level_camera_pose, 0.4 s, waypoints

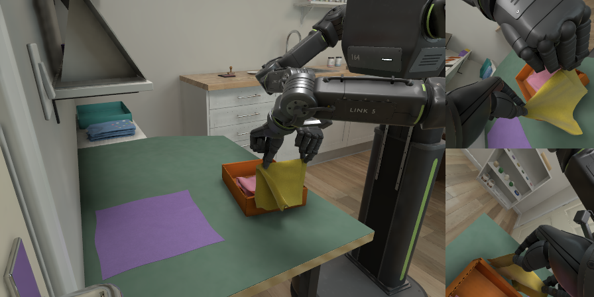R 201 285 646, -20 98 -6, 30 0 -96, 0, tips 12 36 103, 14 47 104, 6 37 53, -8 36 47, -18 35 43. L 100 282 615, -16 99 -5, 29 0 -96, 0, tips 12 -34 106, 14 -45 106, 6 -38 53, -8 -36 47, -18 -35 42. Base. Camera 435, 0 37 93, 100 1 0
R550571412480598494530500404000t500500500i500500500m500500500r500500500l500500500 L525570404484599495529500404000t500500500i500500500m500500500r500500500l500500500 B500500500

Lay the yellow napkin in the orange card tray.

R540586445485596477528482406000t501507497i501494498r500499500l501499501 L515586437489597477529481406000t502486495i503513495l501501501
